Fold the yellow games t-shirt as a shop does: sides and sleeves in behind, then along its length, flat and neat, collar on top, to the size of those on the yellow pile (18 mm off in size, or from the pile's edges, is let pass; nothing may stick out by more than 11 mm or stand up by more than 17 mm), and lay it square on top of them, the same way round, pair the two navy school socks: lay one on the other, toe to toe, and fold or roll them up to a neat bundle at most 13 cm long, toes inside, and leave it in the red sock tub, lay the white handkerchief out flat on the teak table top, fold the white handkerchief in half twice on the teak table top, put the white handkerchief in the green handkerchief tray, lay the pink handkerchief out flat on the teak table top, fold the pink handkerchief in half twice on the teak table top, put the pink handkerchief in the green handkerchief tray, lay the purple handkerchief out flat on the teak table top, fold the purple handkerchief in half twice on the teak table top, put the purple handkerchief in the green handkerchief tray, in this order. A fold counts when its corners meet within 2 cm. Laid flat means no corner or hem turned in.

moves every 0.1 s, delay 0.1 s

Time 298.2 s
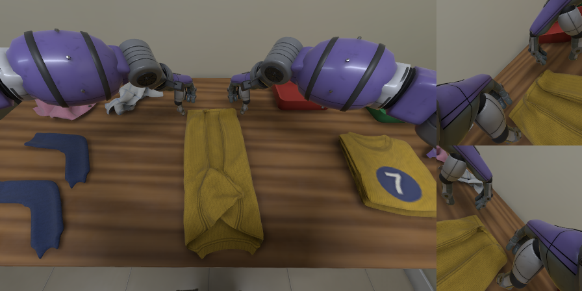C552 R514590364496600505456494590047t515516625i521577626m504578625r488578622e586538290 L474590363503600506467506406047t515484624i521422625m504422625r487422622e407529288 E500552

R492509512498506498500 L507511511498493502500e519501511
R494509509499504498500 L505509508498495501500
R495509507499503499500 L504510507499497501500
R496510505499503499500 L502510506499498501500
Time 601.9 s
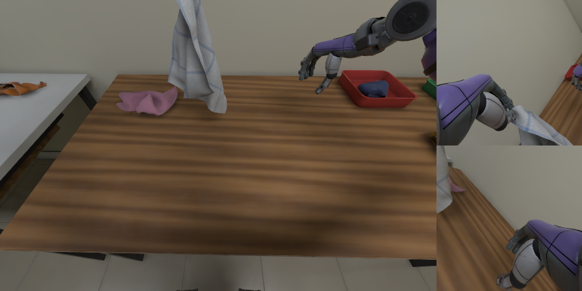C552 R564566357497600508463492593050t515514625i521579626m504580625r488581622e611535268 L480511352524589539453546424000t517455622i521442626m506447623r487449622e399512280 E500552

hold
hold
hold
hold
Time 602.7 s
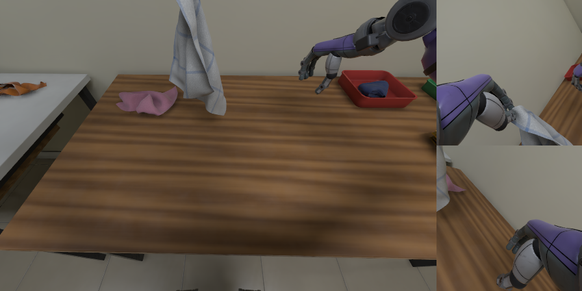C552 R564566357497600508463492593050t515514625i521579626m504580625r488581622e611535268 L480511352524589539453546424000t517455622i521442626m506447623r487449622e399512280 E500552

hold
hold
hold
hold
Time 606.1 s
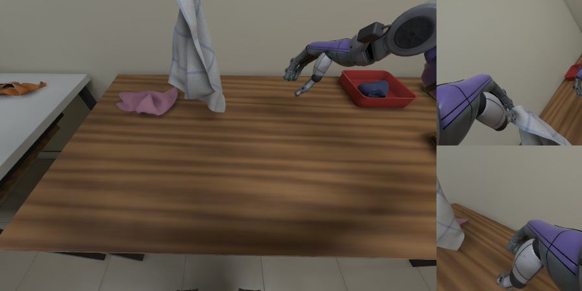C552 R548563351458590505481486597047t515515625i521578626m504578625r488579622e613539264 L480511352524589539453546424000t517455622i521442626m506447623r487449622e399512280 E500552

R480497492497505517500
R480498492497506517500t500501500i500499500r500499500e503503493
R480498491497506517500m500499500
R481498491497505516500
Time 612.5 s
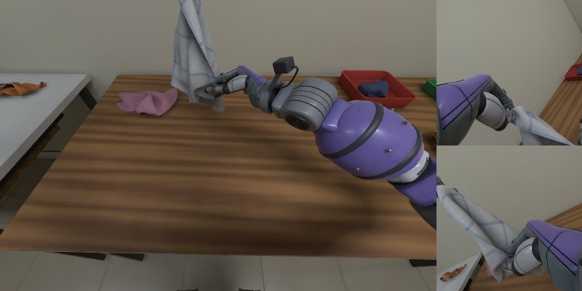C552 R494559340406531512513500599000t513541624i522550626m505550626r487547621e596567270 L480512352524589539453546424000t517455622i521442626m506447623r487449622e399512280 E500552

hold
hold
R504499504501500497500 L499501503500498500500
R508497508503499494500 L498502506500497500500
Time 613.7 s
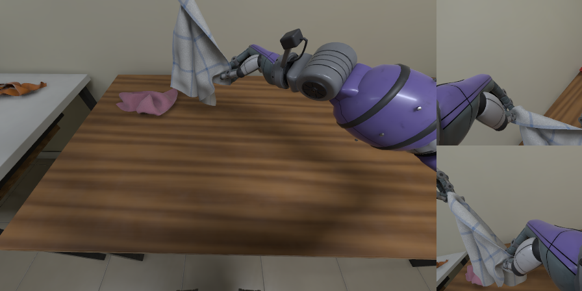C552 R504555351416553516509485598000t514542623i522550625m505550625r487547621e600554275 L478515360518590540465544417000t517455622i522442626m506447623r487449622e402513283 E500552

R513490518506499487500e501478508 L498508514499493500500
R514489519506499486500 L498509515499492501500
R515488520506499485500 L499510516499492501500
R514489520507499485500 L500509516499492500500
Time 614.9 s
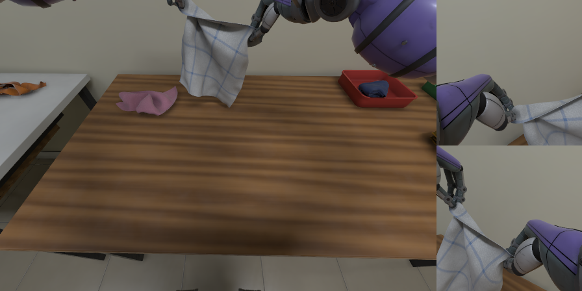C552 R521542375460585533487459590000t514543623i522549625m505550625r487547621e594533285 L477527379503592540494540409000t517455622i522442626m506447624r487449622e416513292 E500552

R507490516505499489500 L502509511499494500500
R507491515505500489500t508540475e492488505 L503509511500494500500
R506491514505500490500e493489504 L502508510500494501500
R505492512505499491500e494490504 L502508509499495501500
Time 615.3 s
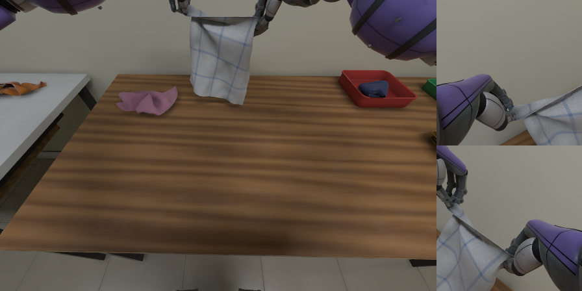C552 R525538383474588539478455587000t514543623i522549625m505550625r487547621e591529288 L478531384500592539503539408000t517455622i522442626m506447624r487449622e422515295 E500552

R504494510504499492500 L502508508499496500500
R504493509503500494500 L502505506500497500500
L501503504500498500500
R501499502501500499500
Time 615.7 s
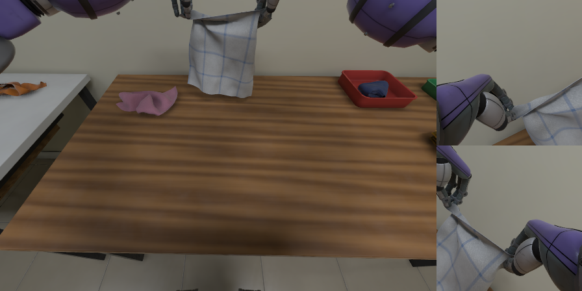C552 R527535388484588544472453584000t514543623i522550625m505550625r487547621e588525290 L479534387497593538508538408000t517455622i522442626m506447624r487449622e427515296 E500552

hold
hold
hold
hold
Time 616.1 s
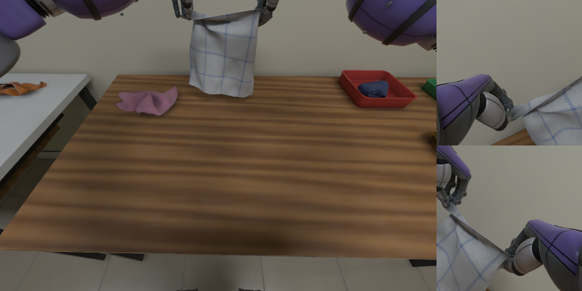C552 R528535388485588545472453584000t514543623i522550625m505550625r487547621e587525290 L479535388497593538509538408000t517455622i522442626m506447624r487449622e428515297 E500552

hold
hold
hold
hold
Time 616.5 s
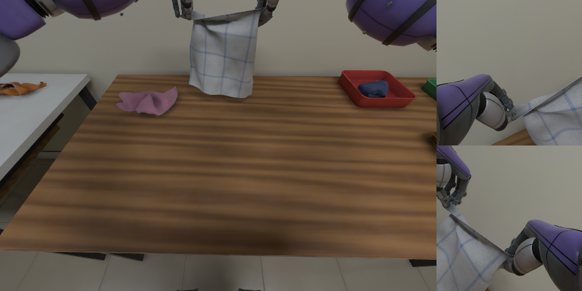C552 R528535388485588545472453584000t514543623i522550625m505550625r487547621e587525290 L479535388497593538509538408000t517455622i522442626m506447624r487449622e428515297 E500552

hold
hold
hold
hold
hold
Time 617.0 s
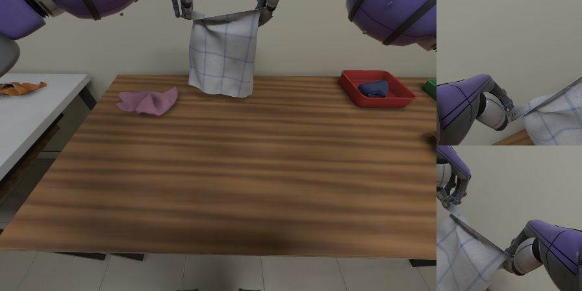C552 R528535388485588545472453584000t514543623i522549625m505550625r487547621e587525290 L479535388497593538509538408000t517455622i522442626m506447624r487449622e428515297 E500552

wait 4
R500504499500502500500 L500505500500501500500
R500508499500505500500 L500511500499502500500
R500512499501507500500 L500514499499502500500
R499513499501508500500 L500515499499502500500
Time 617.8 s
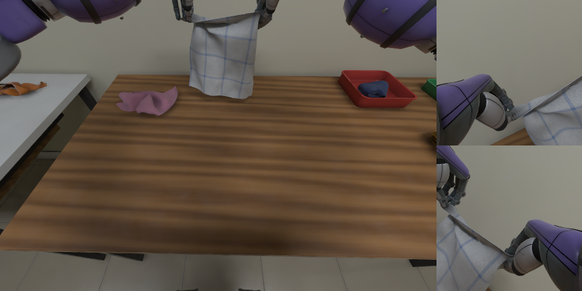C552 R528537388486588545475453585000t514543623i522550625m505550625r487547621e587526290 L479537388497593537508537408000t517455622i522442626m506447624r487449622e427516297 E500552

R499514498501508500500 L500517499499503500500
R499515498502508500500 L500517499499504500500
R499517497502509500500 L500519498498504500500
R498519496501509500500 L500520496498503500500e495505499
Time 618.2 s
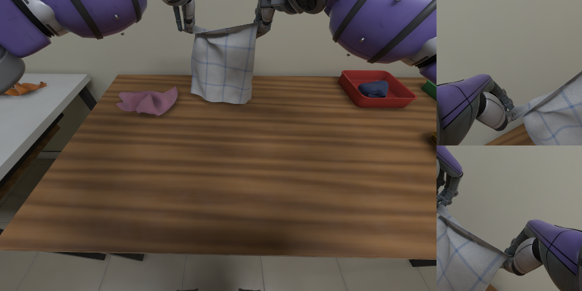C552 R528542388492587548485451586000t514543623i522550626m505550625r487547621e587529291 L479543387499593536504536407000t517455622i522442626m506447624r487449622e425520297 E500552

R498520493502507500500 L501521493498502500500
R499521488503503500500 L501522489498501500500
R501524482503501500500 L500524483497500500500
R501524477503501500500 L500524478496500500500
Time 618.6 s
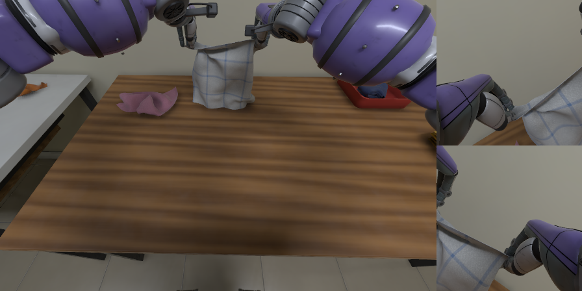C552 R527552385496586552493448585000t514543623i522550626m505549625r487547621e588536290 L479553384500594533501533406000t517455622i522442626m506447624r487449622e422524296 E500552

R500525474503501500500e514515489 L500523475496500500500
R500524473503501500500 L500524474496500500500e488508495
R501524474503500500500 L500523475497500500500
R501524475503500500500 L500522476497500500500
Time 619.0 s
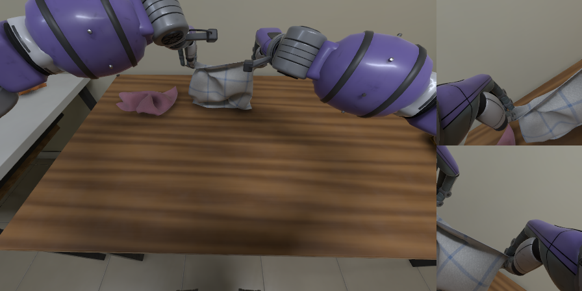C552 R527561374497583556495444583000t514543623i522550626m505549625r487547621e594542285 L479563374500596528501528404000t517455622i521442626m506447624r487449622e417528293 E500552

R500524476503500500500 L500524477496500500500
R500523477503500500500 L500522478496500500500
R500523476502500500500 L500522477496500500500
R500522476502500500500e507512488 L501521477496500500500e494506496
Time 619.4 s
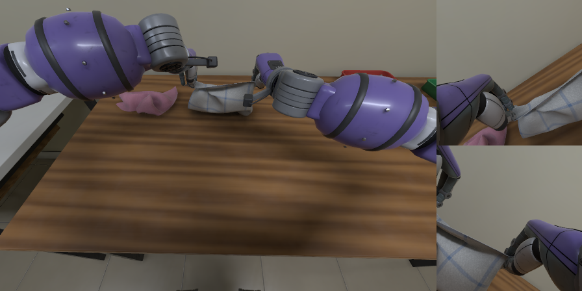C552 R528571364497580560495440580000t514543623i522550626m505549625r487547621e598549279 L479573364500597524501524403000t517455622i521442626m506447624r487449622e413532291 E500552

R501520477503500500500e505511489 L501520478497500500500
R500519478503500500500e505512489 L500518479497500500500
R500520478502500500500e505512489 L500518479497500500500
R500517480502500500500e503511490 L500516480497500500500
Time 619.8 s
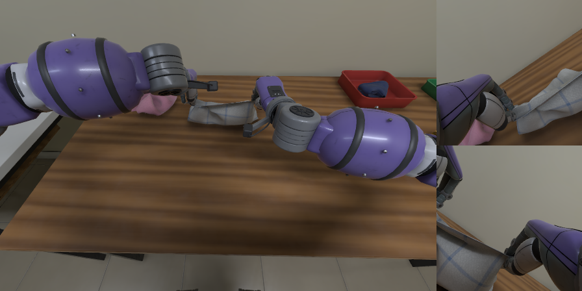C552 R528580354496578563495437578000t514543623i522550626m505549625r487547621e601554274 L480581354500598520501520402000t517455622i521442626m506447624r487449622e410536289 E500552

R500517481503500500500e503511490 L500516481497500500500
R500515483 L500514483497500501500
R500514483502500500500 L500513484
R501512485 L500511486498500500500
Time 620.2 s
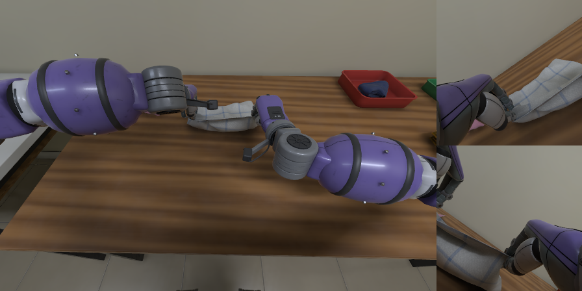C552 R528587345496575565495434575000t514543623i522550626m505549625r487547621e602559270 L480588345500599516501516401000t517455622i521442626m506447624r487449622e408538288 E500552

R500507491501500500500 L500507491
hold
hold
hold
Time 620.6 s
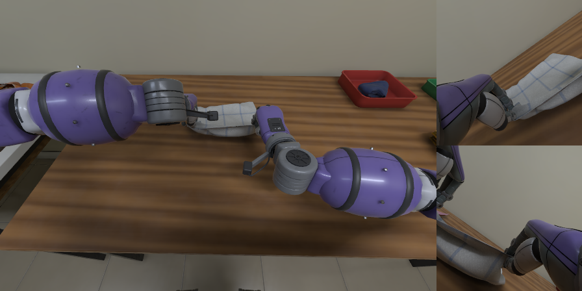C552 R528590341496574567495433574000t514543623i522550625m505549625r487547621e603561267 L480591341500599514501514401000t517455622i521442626m506447624r487449622e407540287 E500552

hold
R500503497 L500502497499499500500
R500507494501500501500 L500506494
R501510491501499501500 L500509491498498500500
R501511490501498500500 L500510490498497500500
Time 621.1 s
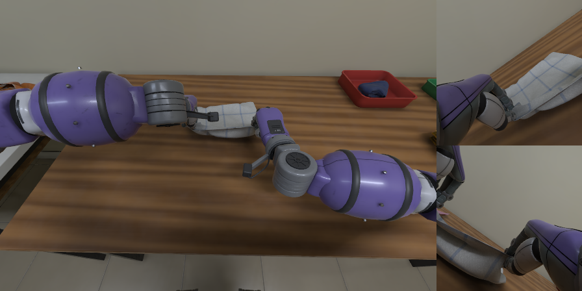C552 R528591340496574567495433574000t514543623i522550625m505549624r487547621e603562266 L480592340500599513502513401000t517455622i521442626m506447624r487449622e408541287 E500552

R500511489501498500500 L501511489497497500500
R500512488502499500500 L500512488497497500500
R501513488502499500500 L500512488497497500500e502503500
R501513488501498501500 L500512489497496500500
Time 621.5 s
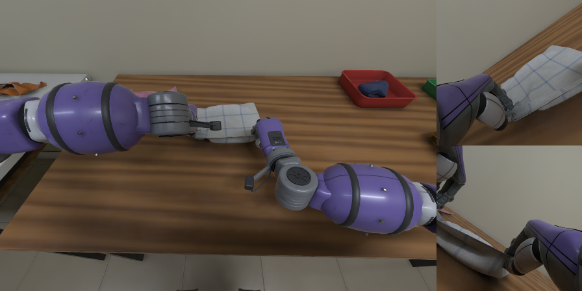C552 R528596336494573568493432573000t514543623i522550625m505549624r487547621e604564263 L480596335499600510506510401000t517455622i521442626m506447624r487450622e408544287 E500552

R500512488501498501500t508540475m501486493 L501511489497496500500
R500511489501498500500i495473485 L500511489497496500500
R501509491501498500500e503501495 L500509491498495500500
R501508492501498500500t508541474i495472484e503500497 L500509492498495500500
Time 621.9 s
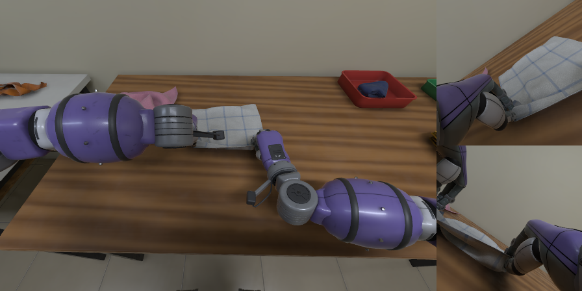C552 R528601331491572569492430571000t513543623i522550625m503548625r487547621e605566259 L480602331499600505512506401000t517455622i521442626m506447624r487450622e409546287 E500552

R500507493501498500500e502501497 L500507493499497500500
R500505494e501501497 L500506495499498500500
R500503497 L499503497499498500500
hold
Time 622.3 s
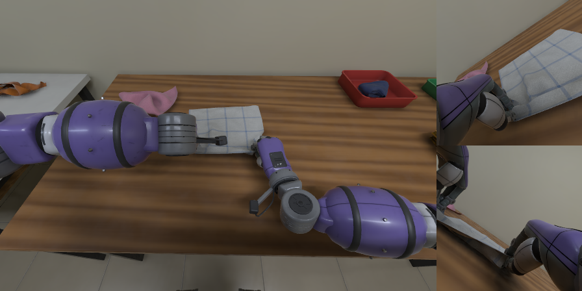C552 R528604327490571570490429570000t513543623i522550625m503548625r487547621e606566258 L480604328499600504517504402000t517455622i521442626m506447624r487450622e410548287 E500552

L500500500
hold
Rt508541475 Li498527487
R500498500t506530484i497481490m502493496r500503501 Lt502475486i498521491m499506497r500498500
R500497500t503514495i498492496m501498498r500504500 Lt499493497i499510496m499500499r500495500
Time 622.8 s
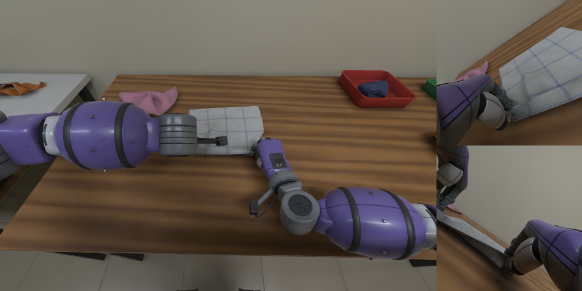C552 R528604327490571570490430570000t513543623i522550626m503548625r487547621e606566258 L480605327499600503518503402000t517455622i521442626m506447624r487449622e410548287 E500552

R501497499t502495500i499506499m501508500r500508500 Lt498513502i500495499m499490501r501492499
R501498498t502497501i499502499m500504500r500504500 L499501500t498511503i499500500m499493503r500494500
R501498497t502491501i499507499m501508500r500508500 Lt499517503i500494500m499490502r500491500
R501499498t502493501i500505500m500504500r500504500 Lt500507501i500497500m500497500r500495500
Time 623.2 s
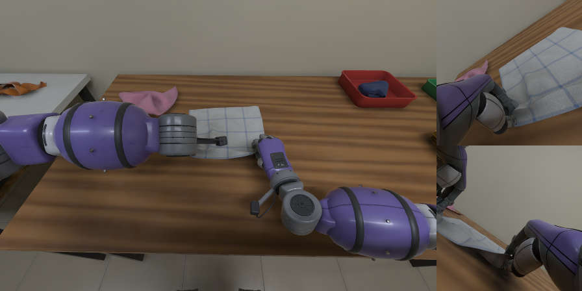C552 R528603327490571570490429570000t514540624i521554625m504554625r487554622e606566257 L479605327499600503518503402009t515464624i521440625m504441625r488442621e410548287 E500552

R502499498t501490500i500509500m500508500r500509500 L499500500t500508500i500492500m500492500r500491500
R502499498t500492500i500508500m500507500r500509500 L498500500t500501500i500498500m500498500r500498500
R501499497 Lt500505500i500494500m500494500r500494500
R501500497 L499500500t500506500i500494500m500494500r500494500
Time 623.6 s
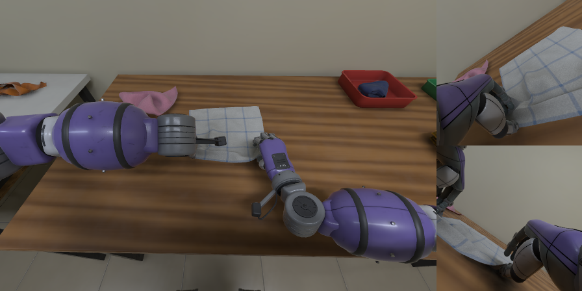C552 R529602326490571570490429570019t515529624i521564625m504563625r487564621e607565257 L479605327499600503518503402022t515472624i521435625m504435625r488434622e410548286 E500552

R502500494500499500500 L499498500
R504500492499498500500m500501500 L499496500t500503500
R505499491498498499500 L498494500
R506499491497498499500 L497493500
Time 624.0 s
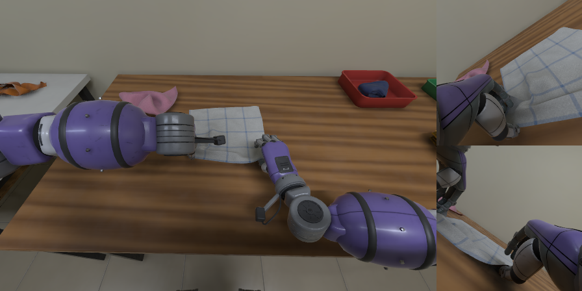C552 R530602323489572569489430571023t515528624i521566625m504565625r487566621e609565255 L478604327499600503518503402034t515478624i521429625m504429625r488428622e409548286 E500552

R508499492497498499500 L496492500
R509498494497498500500m500501500 L495491500
R510498497497497500500 L494490500500501500500
R511497500496496499500t500498500i500502500m500501500r500502500 L493490501500503500500i500501500e490489496
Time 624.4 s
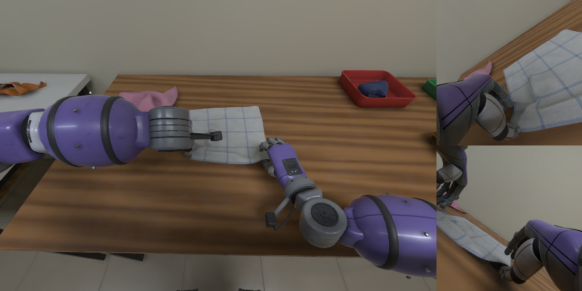C552 R533602320487575565486434573023t515528624i521566625m504566625r487566621e612561252 L476600327499600503518503402034t515478624i521428625m504429625r487428622e408546286 E500552

R514495505493495497500m500501500 L491490502500507500500
R516490509489494496500t500498500i500502501m500502500r500502500 L489489504500511500500t500498500r500501500
R519485513487493496500 L486488506499513500500t500499500m500501500
R521481517486493496500t500498500i500501500m500502500r500502500 L483488509499513500500m501500500
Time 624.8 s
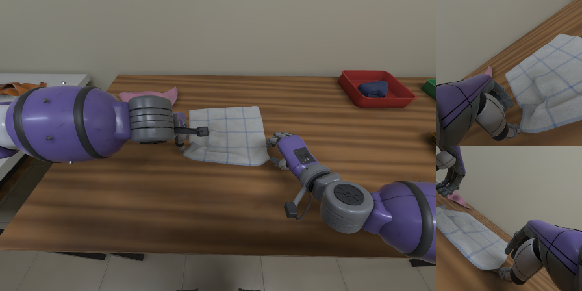C552 R539599322486583554477444580027t515526624i521568625m504568625r487568621e617551248 L472596328499600503506503400033t515477624i521429625m504429625r488429622e402542283 E500552

R521480520486494496500 L480488511499513500500m500501500
R520480521486494496500 L478489513499513500500t500499500
R517484521486495496500 L478489514499512499500i500501500
R515486522487496495500 L477489514499511499500i500500501r500501500
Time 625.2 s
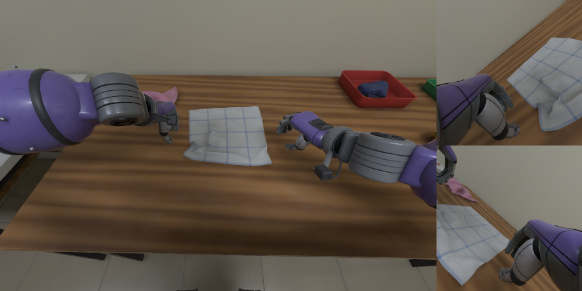C552 R548592330487593535466462586030t515524624i521569625m504569625r487570621e621539247 L464591333499600501486501401032t515476624i521429625m504430625r488429622e394537275 E500552

R512488521488496495500e496483517 L477489514499510500500i500501500m500501500
R511489521489496496500 L478490514500510500500t500499500m501500500e491491489
R510490520491497496500 L479491513500509500500m500501500e492491490
R508492518492497497500 L481492511500507500500e494493492
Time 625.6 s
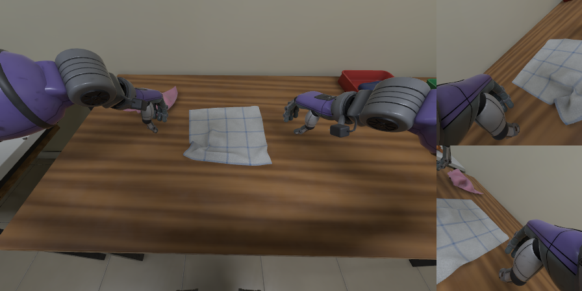C552 R554586339492598519459479589030t515524624i521569625m504569625r487570621e619532254 L454587339500600501471501404030t515476624i521431625m504430625r488430622e388534270 E500552

R504496510495498498500 L489496506500504500500
R501498503
hold
R500500500 L500500500t500501500
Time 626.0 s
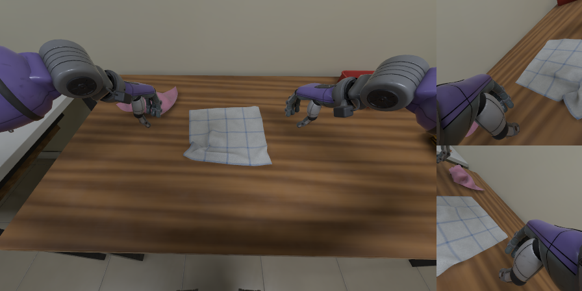C552 R555585342494599513457486589030t515524624i521569625m504569625r487570621e617530258 L450585341500600501466501406029t515475624i521431625m504431625r488430622e386532267 E500552

L502501499t500501500
L511502495501503499500t499500500
L522503490502506498500t500499500r500501500
L531505486504508498500t500495499i500503500m500501500
L536508483505510497500t500498500i500502500m500502500r500502500
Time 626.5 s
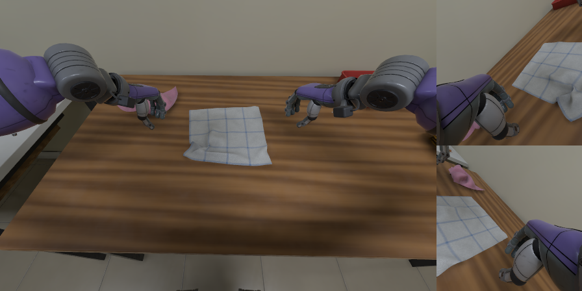C552 R555585342494599513457486589030t515524624i521569625m504569625r487570621e617530258 L455586340501600502463503407030t515475624i521431625m504431625r488430621e387533268 E500552

L538510482506512496500t501495499i500503500m500501500e504508505
L537513482506514496500t501489497i500506498m500503499r500502500
L533515484506514496500t500499500i500502500m500501500
L527517487506514495500t500495499i500504499m500502499r500502500
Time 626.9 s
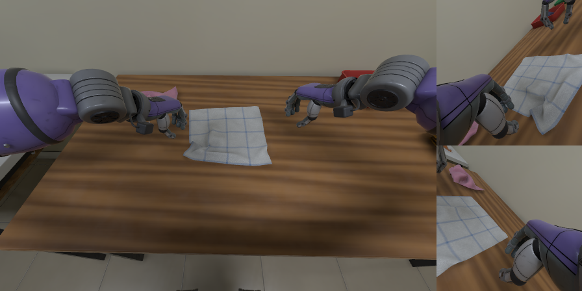C552 R555585342494599513457486589030t515524624i521569625m504569625r487570621e617530258 L471590332507599510448512416020t516469623i521435625m504433625r488432621e389536270 E500552

L517518491506514495500t499505502i500498501m500499501
L509519495506512496500t500495499i500503499m500502500
L503519498504507498500t500505501i500498501m500501501
L501519499
